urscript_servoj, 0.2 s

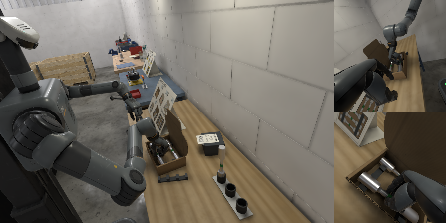R joints 36 28 -68 105 27 -83 75, 455 22 862, -34 2 -94, 94 5 -34, 8, tips 17 35 123, 25 59 126, 6 59 125, -14 42 56. L joints -12 69 1 124 103 -61 -43, 421 263 982, -5 -21 -98, -44 88 -17, 17, tips 16 -24 123, 26 -70 125, 6 -44 75, -13 -40 66. Torso joints 749. Base. Camera 273 -745 1548, 30 83 -48, 91 -40 -13
servoj([0.6313, 0.4917, -1.1857, 1.8289, 0.4785, -1.4428, 1.3093]) # right
rq_move(235) # right
set_thumb([0.017, 0.035, 0.123]) # right
set_index([0.025, 0.059, 0.126]) # right
set_middle([0.006, 0.059, 0.125]) # right
set_ring([-0.014, 0.042, 0.056]) # right
servoj([-0.2009, 1.1987, 0.0114, 2.1587, 1.7999, -1.0571, -0.7508]) # left
rq_move(211) # left
set_thumb([0.016, -0.024, 0.123]) # left
set_index([0.026, -0.070, 0.125]) # left
set_middle([0.006, -0.044, 0.075]) # left
set_ring([-0.013, -0.040, 0.066]) # left
set_torso([0.749])
set_base([0.000, 0.000, 0.0000])

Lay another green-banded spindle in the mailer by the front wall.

servoj([0.6227, 0.4865, -1.1931, 1.8107, 0.4652, -1.4234, 1.3097]) # right
rq_move(255) # right
set_thumb([0.021, 0.062, 0.111]) # right
set_index([0.023, 0.040, 0.118]) # right
set_middle([0.006, 0.045, 0.117]) # right
set_ring([-0.013, 0.042, 0.056]) # right
servoj([-0.2024, 1.1991, 0.0119, 2.1601, 1.7993, -1.0563, -0.7505]) # left
rq_move(212) # left
set_index([0.025, -0.070, 0.125]) # left
set_base([0.000, 0.000, 0.0002])
